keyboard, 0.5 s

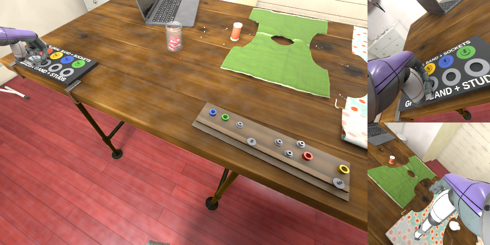R 421 43 239, 0 100 0, 20 0 98, 96, tips 15 -12 123, 21 106 124, 4 106 125, -13 107 122. L -463 341 481, 2 100 7, -26 7 -96, 0, tips 17 -37 106, 19 -54 108, 6 -43 70, -10 -41 62. Base. Head 11 55. Camera 354, 0 82 57, 100 0 0

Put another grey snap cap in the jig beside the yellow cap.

L> d1 f5 s1
